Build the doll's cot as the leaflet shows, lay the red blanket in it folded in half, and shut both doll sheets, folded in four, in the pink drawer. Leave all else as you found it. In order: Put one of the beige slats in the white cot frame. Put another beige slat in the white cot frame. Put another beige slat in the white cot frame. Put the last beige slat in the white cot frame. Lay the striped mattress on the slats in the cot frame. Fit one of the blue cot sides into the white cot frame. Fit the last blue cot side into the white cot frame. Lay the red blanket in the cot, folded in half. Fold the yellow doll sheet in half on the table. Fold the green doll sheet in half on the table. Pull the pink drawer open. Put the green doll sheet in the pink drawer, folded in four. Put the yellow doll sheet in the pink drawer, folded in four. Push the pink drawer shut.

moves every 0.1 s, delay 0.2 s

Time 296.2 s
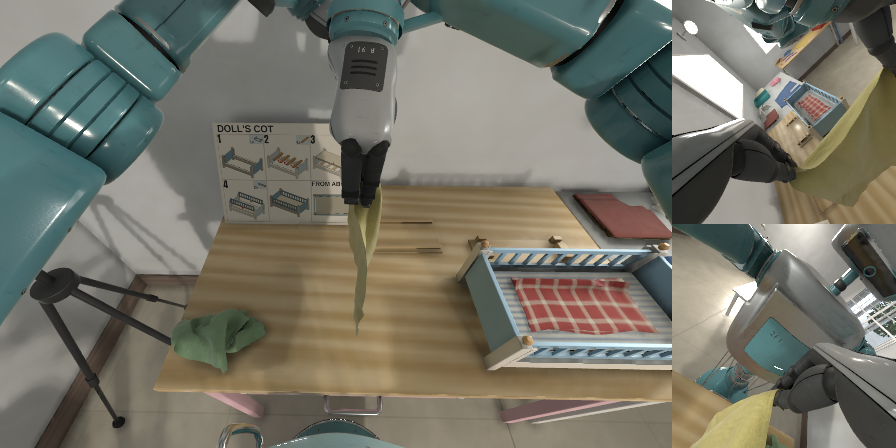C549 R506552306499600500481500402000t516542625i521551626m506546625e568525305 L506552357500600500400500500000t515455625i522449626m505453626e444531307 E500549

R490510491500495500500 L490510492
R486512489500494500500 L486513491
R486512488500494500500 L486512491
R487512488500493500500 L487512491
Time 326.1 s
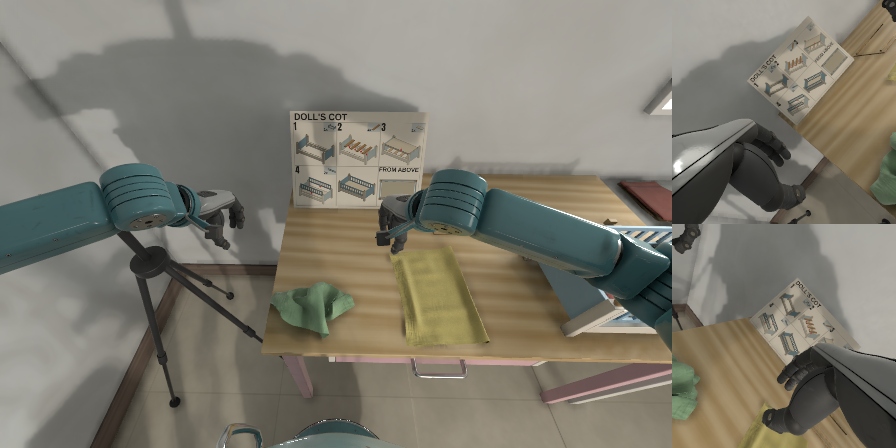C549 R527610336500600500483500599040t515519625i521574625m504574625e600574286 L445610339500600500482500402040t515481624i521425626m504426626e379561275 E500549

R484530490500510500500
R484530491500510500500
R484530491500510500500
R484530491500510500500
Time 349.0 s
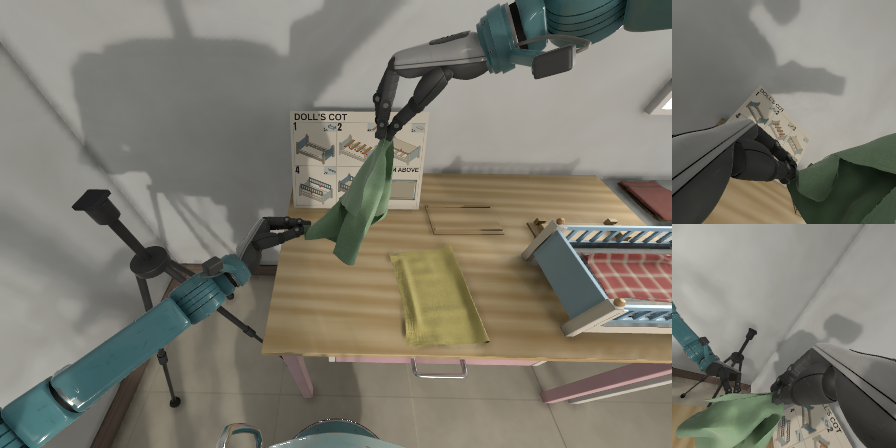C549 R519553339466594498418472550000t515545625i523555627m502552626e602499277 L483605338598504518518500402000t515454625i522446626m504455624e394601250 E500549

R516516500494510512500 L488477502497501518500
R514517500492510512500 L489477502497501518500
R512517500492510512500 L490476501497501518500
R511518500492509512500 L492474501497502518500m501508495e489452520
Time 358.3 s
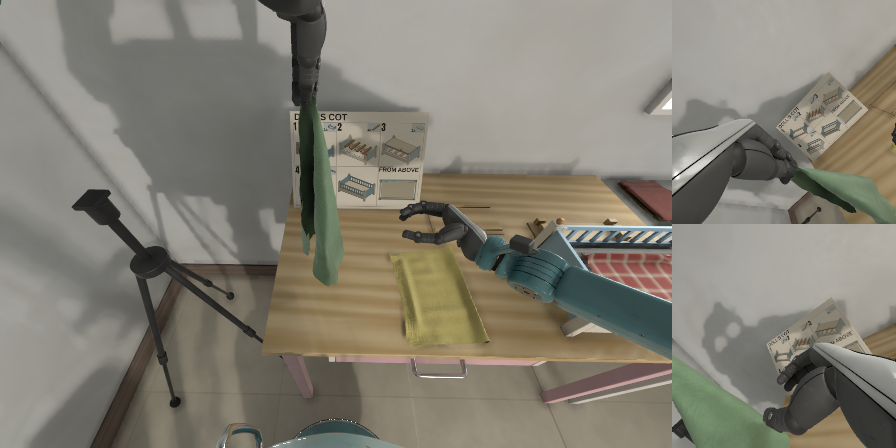C549 R535601337401514509510500600037t516521624i521573625m504573626e622577254 L489540339491600500499500400000t516452624i523446627m505456623e423511300 E500549

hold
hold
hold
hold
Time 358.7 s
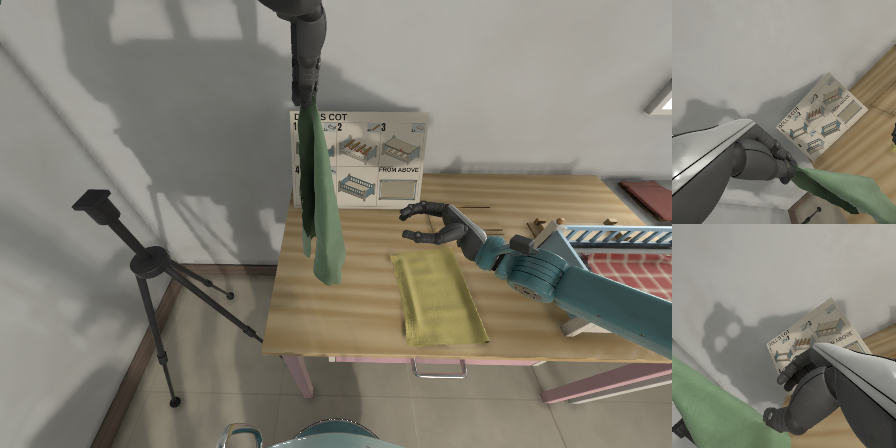C549 R535601337401514509510500600037t516521624i521573625m504573626e622577254 L489540339491600500499500400000t516452624i523446627m505456623e423511300 E500549

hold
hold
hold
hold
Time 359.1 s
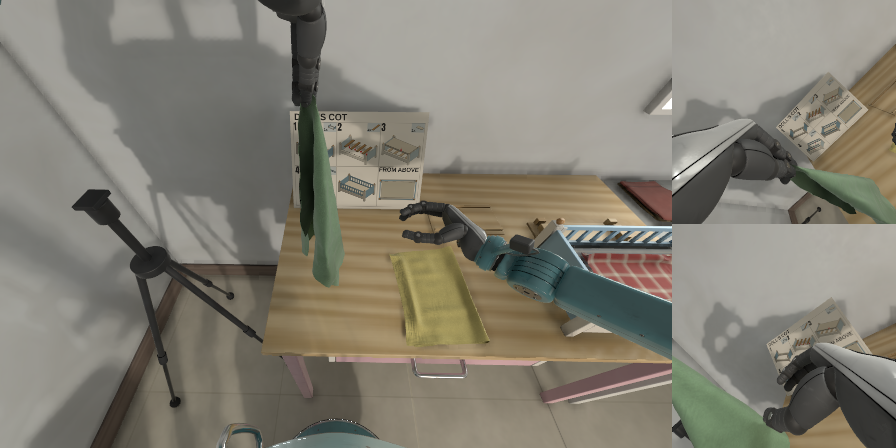C549 R535601337401514509510500600037t516521624i521573625m504573626e622577254 L489540339491600500499500400000t516452624i523446627m505456623e423511300 E500549

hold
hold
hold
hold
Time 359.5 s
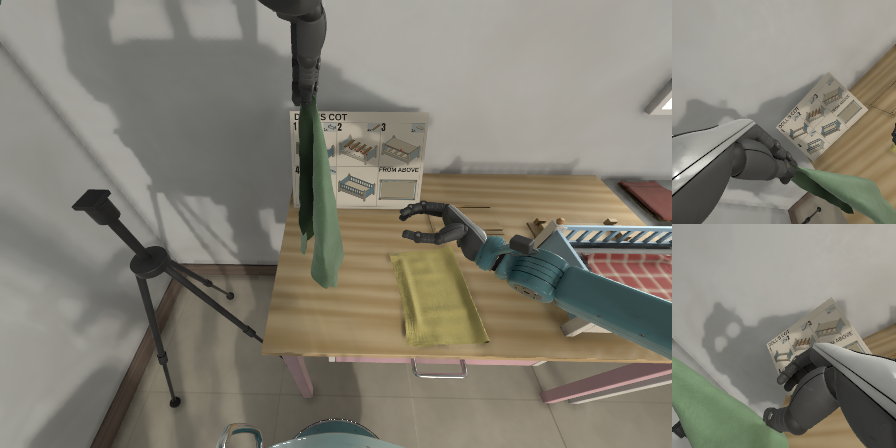C549 R535601337401514509510500600037t516521624i521573625m504573626e622577254 L489540339491600500499500400000t516452624i523446627m505456623e423511300 E500549

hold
L499500501499492500500e505492497
L498500501500484499500e509484494
L498499501500481499500e512482493
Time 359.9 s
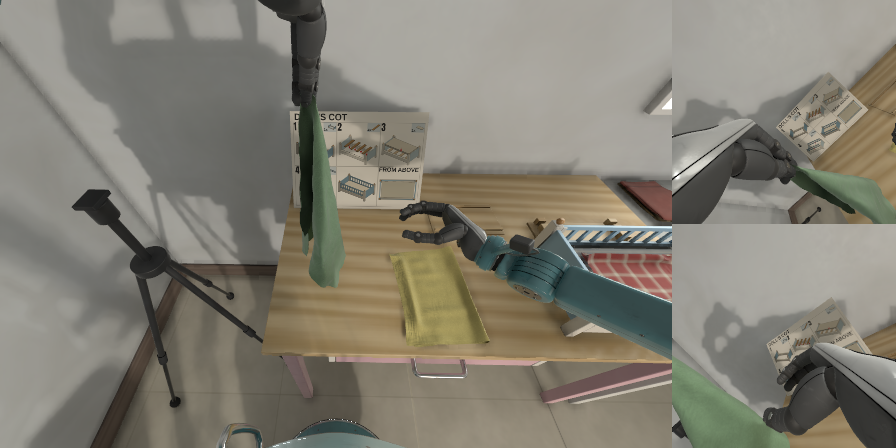C549 R535601337401514509510500600037t516521624i521573625m504573626e622577254 L489540339491600500499500400000t516452624i523446627m505456623e423511300 E500549

L498499501500481499500e513481491
L498500501500481499500e514480490
L498500501501480499500e515484492
L498499501501480499500e516488494
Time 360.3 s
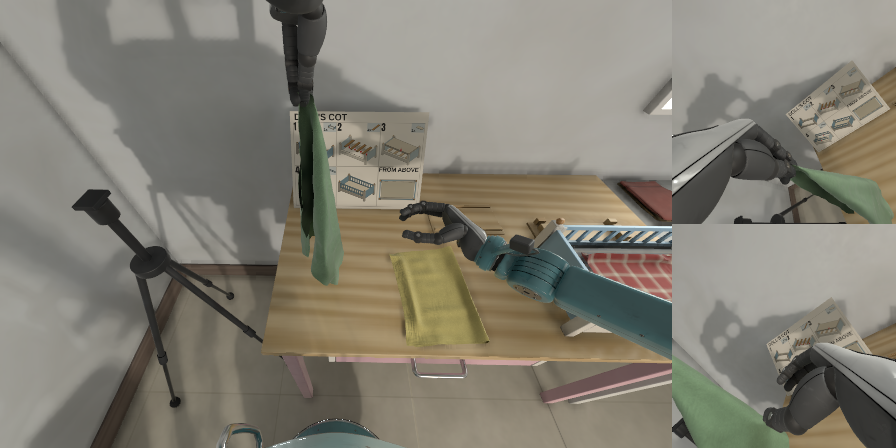C549 R535601337401514509509500600037t516521624i521573625m504573626e622577254 L489540339493600498521500402000t516452624i523446627m505456623e428504297 E500549

L497500501500480500500e516489493
L497500501500481499500
L498500501501481499500e516492495
L498500502501481499500e518490493
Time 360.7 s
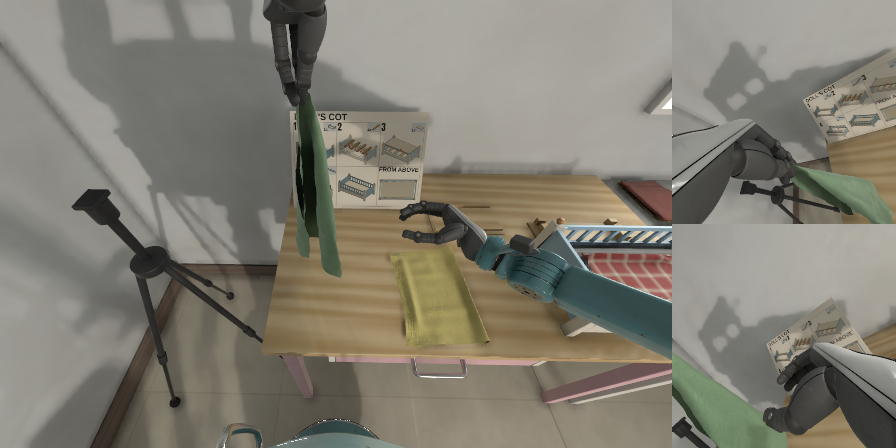C549 R535601337401514509509500600037t516521624i521573625m504573626e622577254 L488540340495600497548500412000t516452624i523446627m505456623e434497294 E500549

L498499501501481500500
L498500501501480500500e518495495
L497500501501480500500
L498499501501481499500e516500498
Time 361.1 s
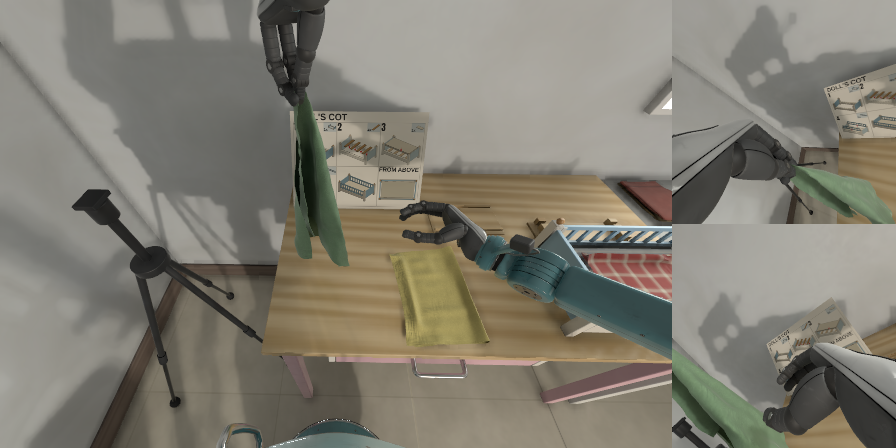C549 R535601337401514509510500600037t516521624i521573625m504573626e622577254 L487540340497600497573500431000t516452624i523445627m505456623e441495291 E500549

L498500501501481499500
L498500501501481500500e512511506
L497500501501481500500e513509505
L497501501501480500500e517502498
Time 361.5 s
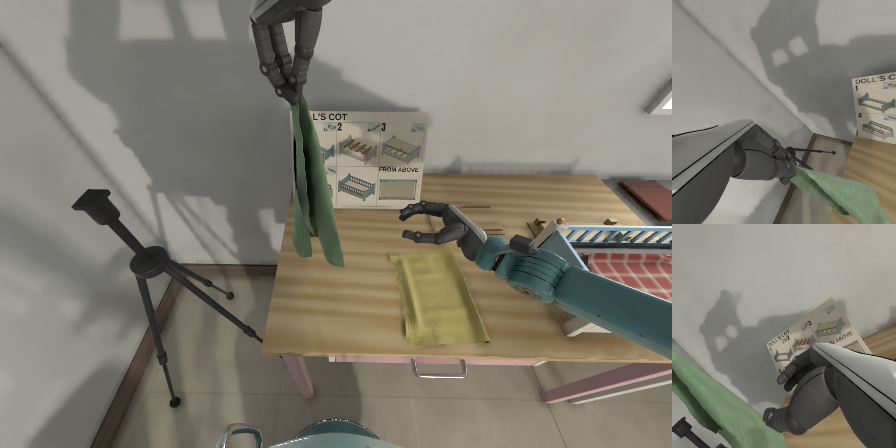C549 R535601337401514509509500600037t516521624i521573625m504573626e622577254 L486540341499600498588500452000t516452624i523445627m505456623e448494291 E500549

L498500501501480500500e521497493
L498500501501481500500e522497492
L498500501501482500500e522499492
L499499501501489500500
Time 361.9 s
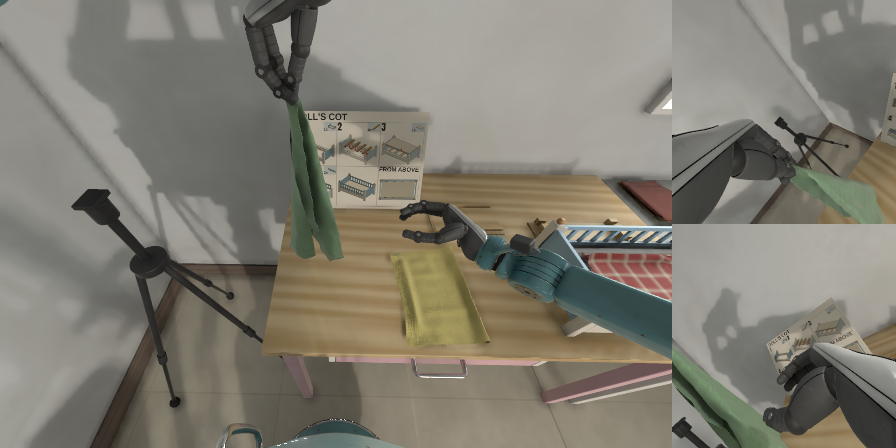C549 R535601337401514509510500600037t516521624i521573625m504573626e622577254 L485540341500600499598500482000t516452624i523445627m505456623e455496290 E500549

hold
L500500500500499500500
hold
hold
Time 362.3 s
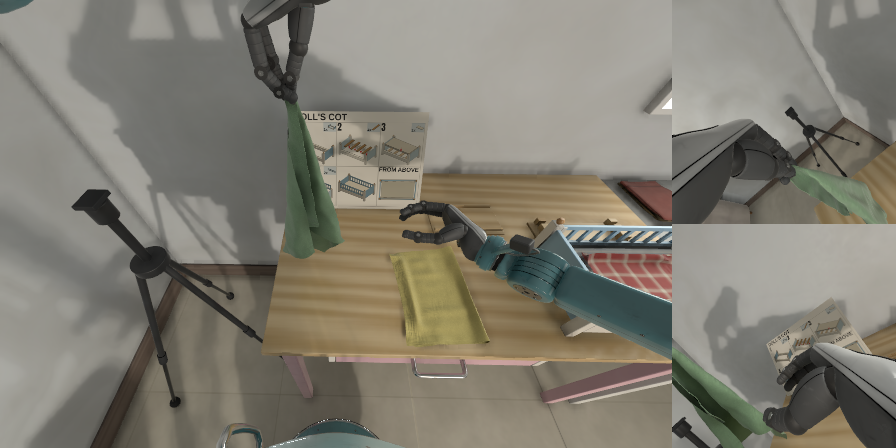C549 R535601337401514509510500600037t516521624i521573625m504573626e622577254 L484540341500600500600500499000t516452624i523445627m505456623e460496288 E500549

hold
hold
hold
hold
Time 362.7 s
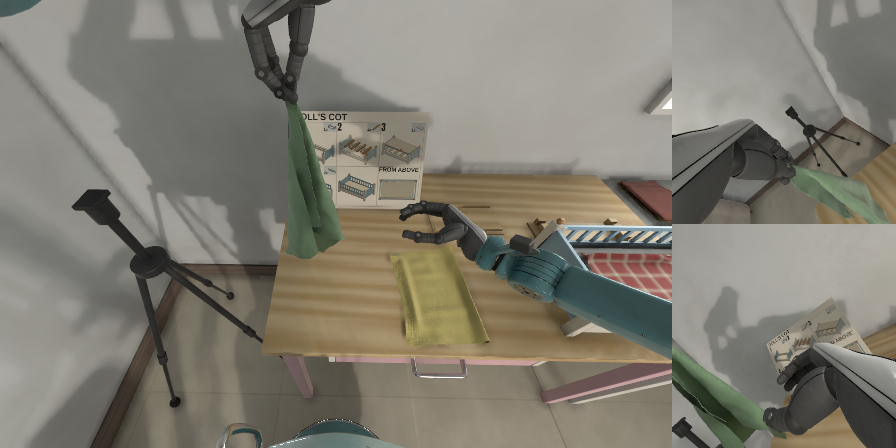C549 R535601337401514509509500600037t516521624i521573625m504573626e622577254 L484540341500600500600500499000t516452624i523445627m505456623e461496289 E500549

hold
hold
hold
hold
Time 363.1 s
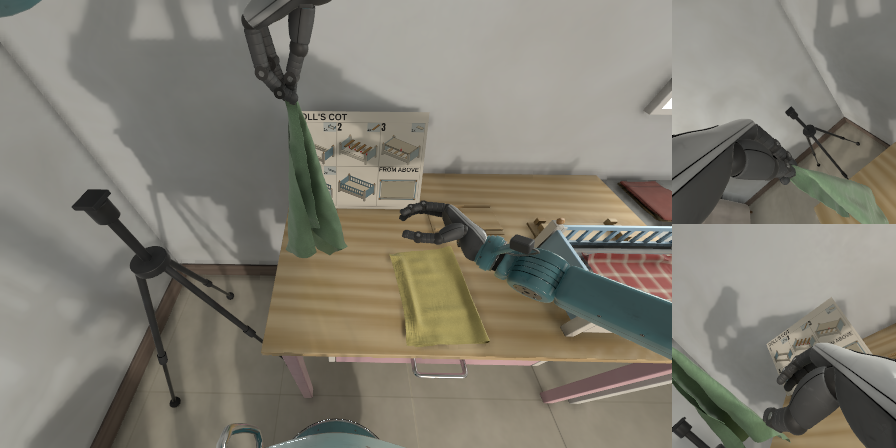C549 R535601337401514509510500600037t516521624i521573625m504573626e622577254 L484540341500600500600500499000t516452624i523445627m505456623e461496289 E500549

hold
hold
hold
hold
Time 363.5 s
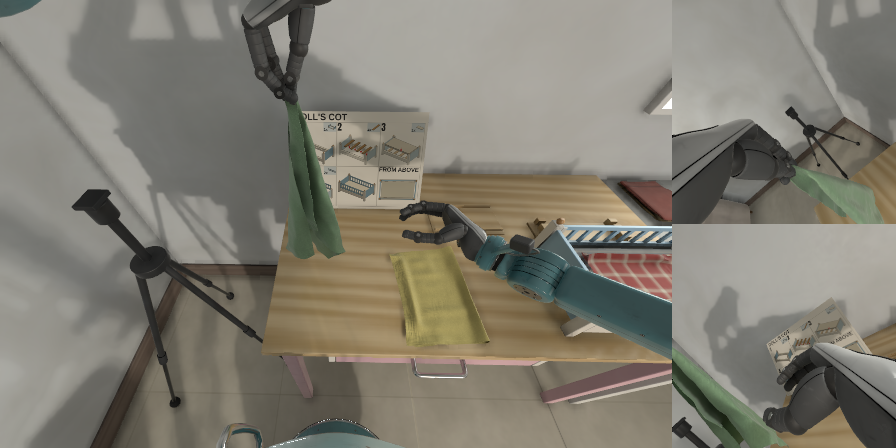C549 R535601337401514509510500600037t516521624i521573625m504573626e622577254 L484540341500600500600500499000t516452624i523445627m505456623e461496289 E500549

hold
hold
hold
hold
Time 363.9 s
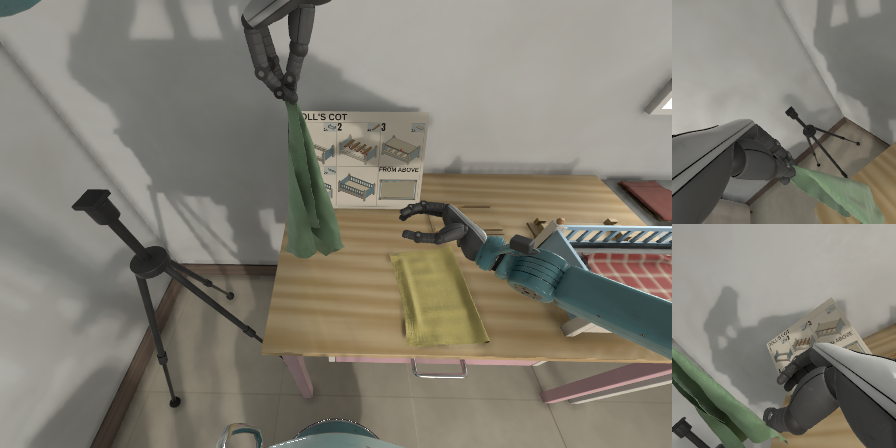C549 R535601337401514509510500600037t516521624i521573625m504573626e622577254 L484540341500600500600500499000t516452624i523445627m505456623e461496289 E500549

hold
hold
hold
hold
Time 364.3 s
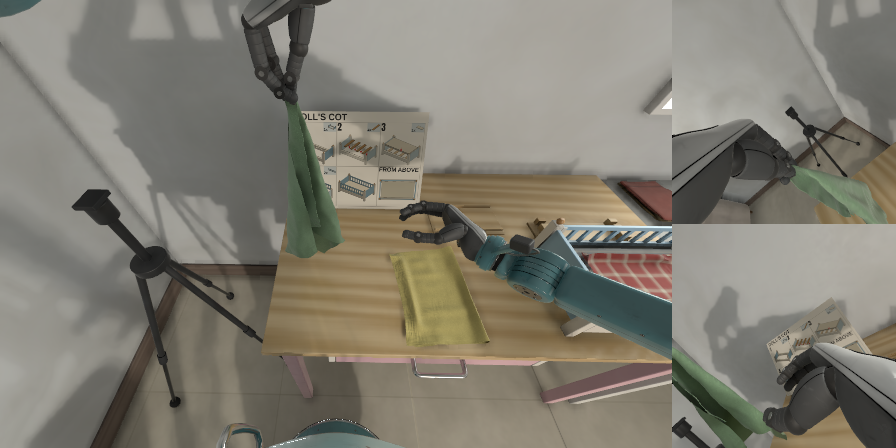C549 R535601337401514509510500600037t516521624i521573625m504573626e622577254 L484540341500600500600500499000t516452624i523445627m505456623e461496289 E500549

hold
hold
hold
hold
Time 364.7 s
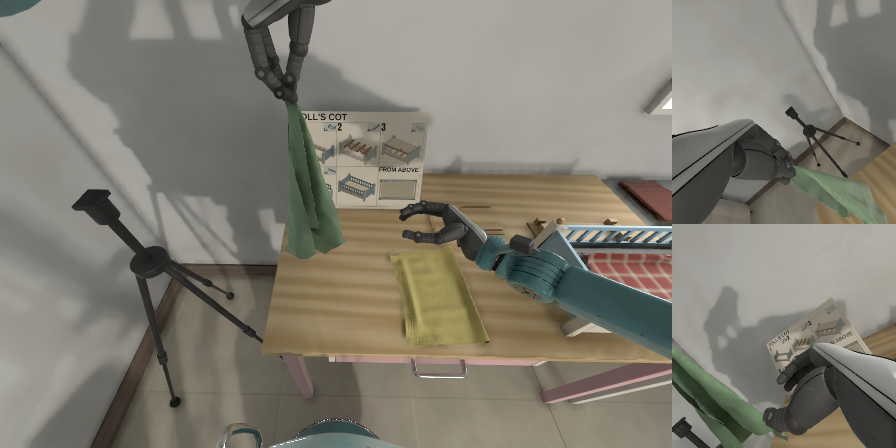C549 R535601337401514509510500600037t516521624i521573625m504573626e622577254 L484540341500600500600500499000t516452624i523445627m505456623e461496289 E500549

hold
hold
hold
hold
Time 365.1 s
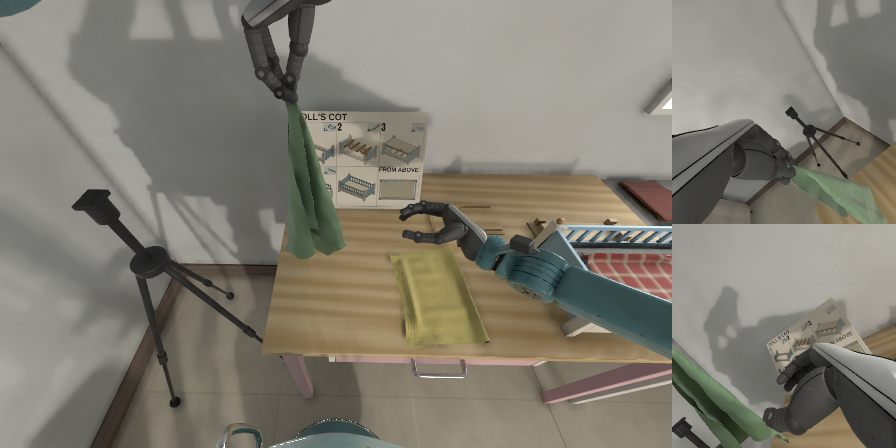C549 R535601337401514509510500600037t516521624i521573625m504573626e622577254 L484540341500600500600500499000t516452624i523445627m505456623e461496289 E500549

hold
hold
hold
R485499496500504501500t500502500i500497500m500496500
R472499492500509501500t500504500i500495500m500494500
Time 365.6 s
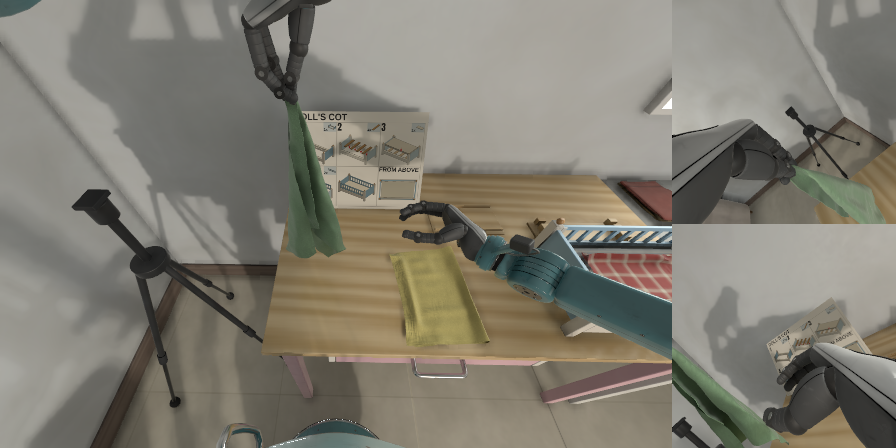C549 R535601337401514509510500600037t516521624i521573625m504573626e622577254 L484540341500600500600500499000t516452624i523445627m505456623e461496289 E500549

R467499489500512501500i500495500
R469499490501513501500t499504500i500495500m500496499
R469499491501513502500e442552468
R468499492501512502500t500503500m500498500e438542471
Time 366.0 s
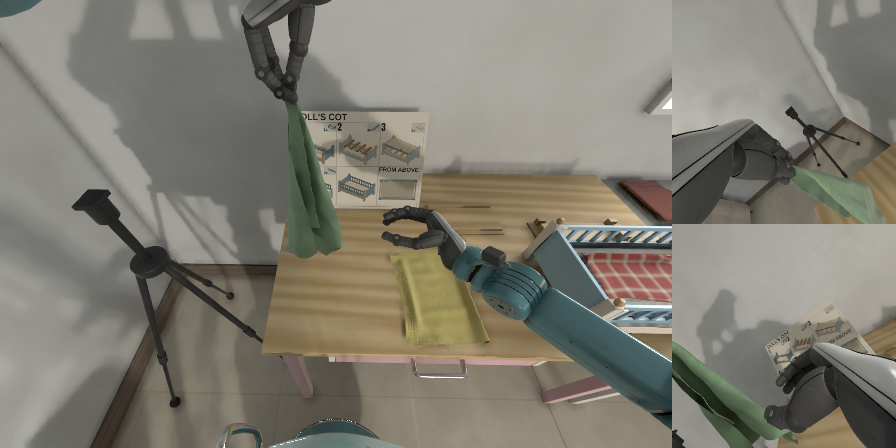C549 R524600334403513522522500598028t516525624i521568625m504567626e612594246 L484540341500600500600500499000t516452624i523445627m505456623e461496289 E500549

R468499492501512502500t501505499i500496499m500497500e433535471
R468499491500512502500t500501500i500499500m500499500
R470499494500510501500t500505499i500496499m500498499
R474499498500508501500t500499501i500502500m500501500
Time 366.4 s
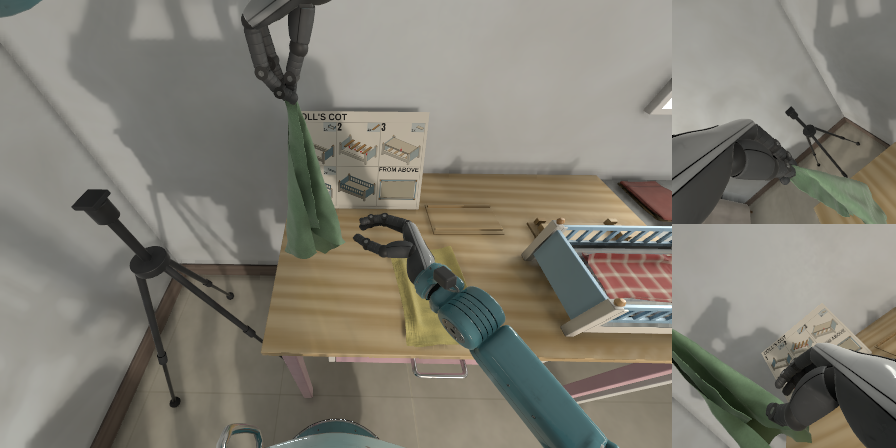C549 R511600332408510539539500592020t515529624i521564625m504565625e586612233 L484540341500600500600500499000t516452624i523445627m505456623e461496289 E500549

R480500501
R485500503
R488501504
R488501505
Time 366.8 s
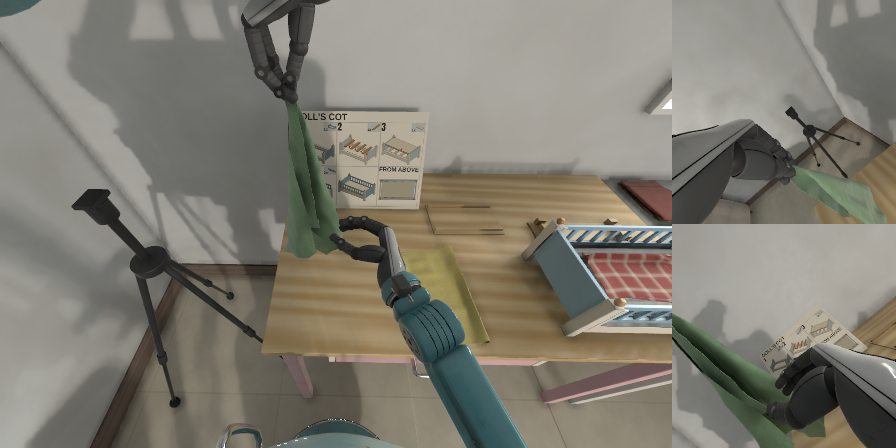C549 R501600331412509547547500588021t515529624i521565625m504565625e564617225 L484540341500600500600500499000t516452624i523445627m505456623e461496289 E500549

R488501506
R488501506
R489501506
R489501506
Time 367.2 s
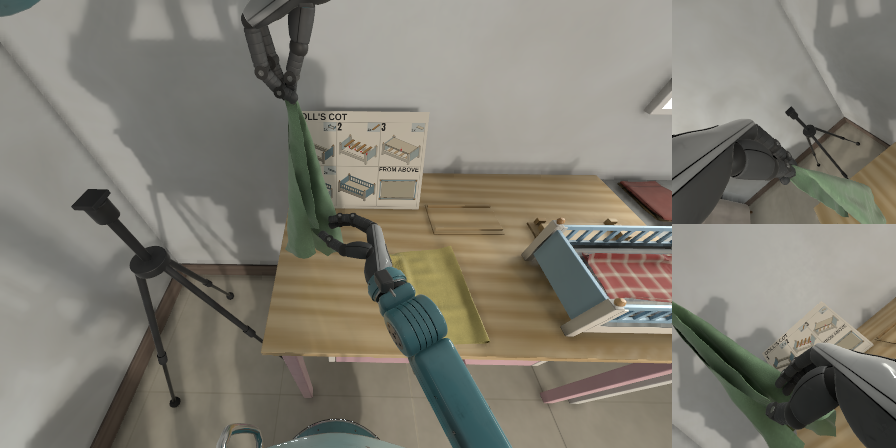C549 R496600334412509547547500588022t515528625i521566625m504565625e559618227 L484540341500600500600500499000t516452624i523445627m505456623e461496289 E500549

R488501506e490499506
R489501505e492499507
R493500503e496500505
Re499500502
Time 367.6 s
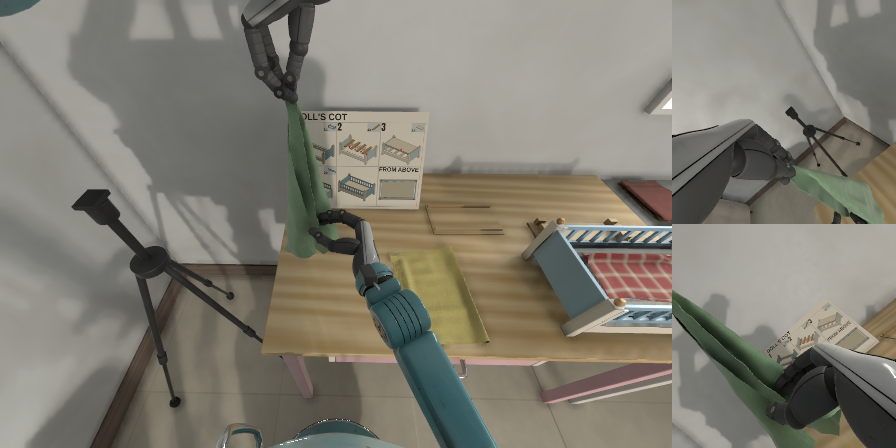C549 R491601336412509547547500588022t515528625i521566625m504565625e554618230 L484540341500600500600500499000t516452624i523445627m505456623e461496289 E500549

hold
hold
hold
hold
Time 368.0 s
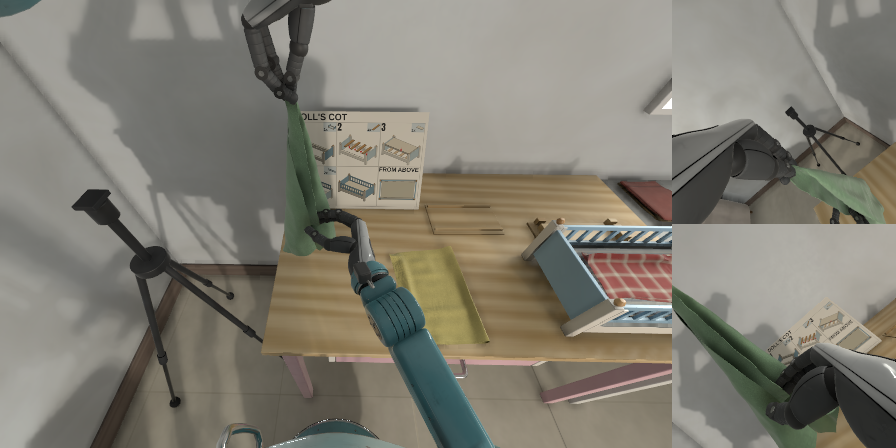C549 R490601337412509547547500588022t515528625i521566625m504565625e553618231 L484540341500600500600500499000t516452624i523445627m505456623e461496289 E500549

hold
hold
hold
hold
